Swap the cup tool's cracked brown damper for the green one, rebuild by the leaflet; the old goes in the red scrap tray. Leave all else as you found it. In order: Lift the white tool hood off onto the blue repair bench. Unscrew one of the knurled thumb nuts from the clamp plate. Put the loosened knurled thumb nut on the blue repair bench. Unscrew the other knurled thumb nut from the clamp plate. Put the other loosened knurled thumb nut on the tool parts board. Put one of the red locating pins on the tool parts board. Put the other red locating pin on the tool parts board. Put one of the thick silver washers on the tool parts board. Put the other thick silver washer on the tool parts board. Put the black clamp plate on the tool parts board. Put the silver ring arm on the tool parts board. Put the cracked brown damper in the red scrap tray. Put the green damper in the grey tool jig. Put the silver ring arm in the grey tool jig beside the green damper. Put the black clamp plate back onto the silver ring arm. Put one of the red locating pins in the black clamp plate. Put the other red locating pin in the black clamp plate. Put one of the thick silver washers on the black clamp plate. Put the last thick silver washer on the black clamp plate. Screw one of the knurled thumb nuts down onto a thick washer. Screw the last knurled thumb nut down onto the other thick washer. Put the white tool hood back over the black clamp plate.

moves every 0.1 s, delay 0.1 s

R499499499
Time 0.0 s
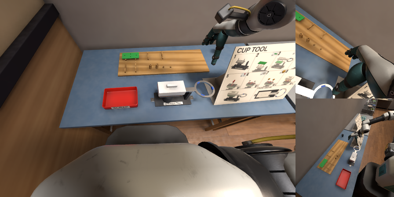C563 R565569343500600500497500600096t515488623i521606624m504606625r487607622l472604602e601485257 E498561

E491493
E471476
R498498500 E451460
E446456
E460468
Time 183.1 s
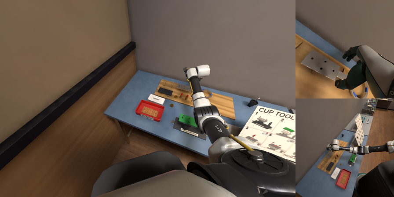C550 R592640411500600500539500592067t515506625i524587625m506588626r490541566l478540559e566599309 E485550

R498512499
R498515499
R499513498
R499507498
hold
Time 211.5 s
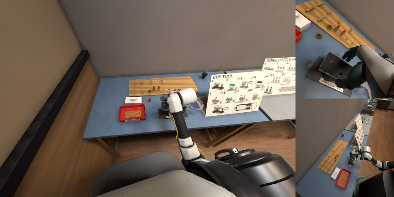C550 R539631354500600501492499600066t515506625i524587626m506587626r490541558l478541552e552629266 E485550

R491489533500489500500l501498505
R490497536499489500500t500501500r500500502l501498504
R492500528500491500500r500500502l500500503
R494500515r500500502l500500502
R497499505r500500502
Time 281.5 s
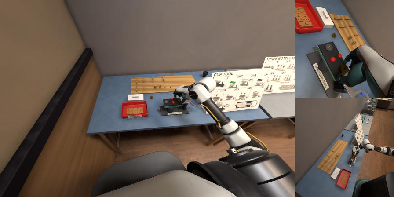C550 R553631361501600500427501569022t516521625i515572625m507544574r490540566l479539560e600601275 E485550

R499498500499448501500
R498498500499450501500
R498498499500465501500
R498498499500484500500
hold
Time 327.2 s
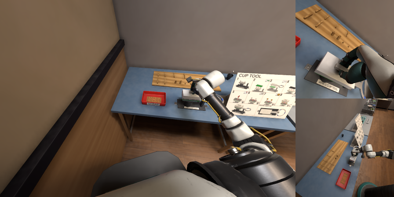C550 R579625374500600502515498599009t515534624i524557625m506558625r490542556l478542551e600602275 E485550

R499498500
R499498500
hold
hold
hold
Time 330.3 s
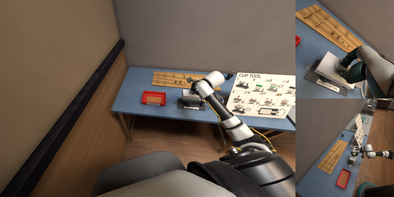C550 R579625374500600502515498599008t515535624i522557625m508557625r490543556l478542551e600601275 E485550

hold
hold
R498498499500500500500
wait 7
R498496500t503529487i498485494m497486493
R498495500t501509497i500495498m499496498
Rt500499500i500501500m501501500
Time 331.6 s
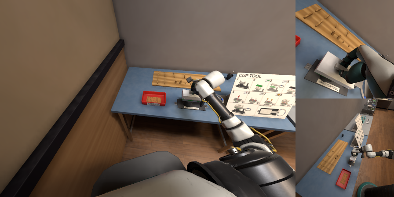C550 R579625374500600502515498599008t515534624i522557626m507557626r490543556l478542551e600602275 E485550

R499493500t500497500i500503500m501503500
R499486500t500496500i499505500m501506500
R499478500t500484499i500517499m500517499r500498504l500498504
R500469504t500477500i501524500m499524500r500499504l500499504
R500462509t500482500r501497504l501497504
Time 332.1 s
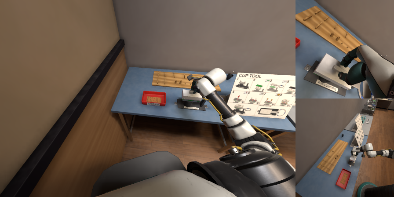C550 R579619374500600502515498599034t515522624i522570625m508571625r490541559l478540554e602598278 E485550

R500459513m498509500r500499505l501498503
R500461515t500498500l501499504
R500467513r500501503
R500476509r500500502
R499487504
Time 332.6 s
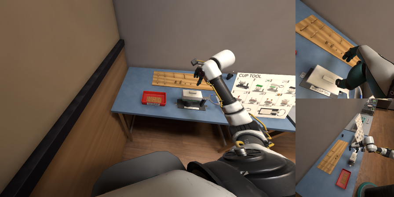C550 R580601380500600502515498599061t515509624i523584626m506585626r490540565l479539559e596596290 E485550

R499494501
R499497499
hold
hold
hold
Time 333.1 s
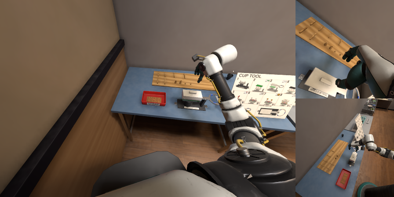C550 R580599381500600502515498599061t515509624i523584626m506585626r490540566l479539559e595595292 E485550

hold
hold
hold
hold
hold
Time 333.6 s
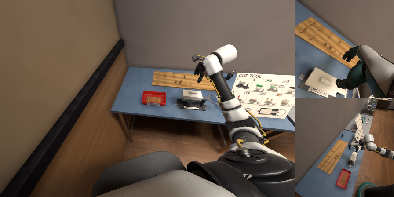C550 R580599381500600502515498599061t515509624i523584626m506585626r490540566l479539559e595596291 E485550

hold
hold
hold
hold
hold
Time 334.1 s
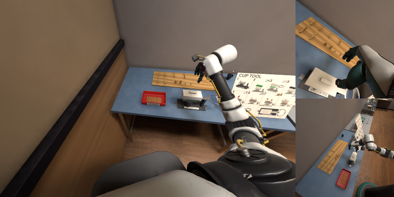C550 R580599381500600502515498599061t515509624i523584626m506585626r490540566l479539559e595596291 E485550

done
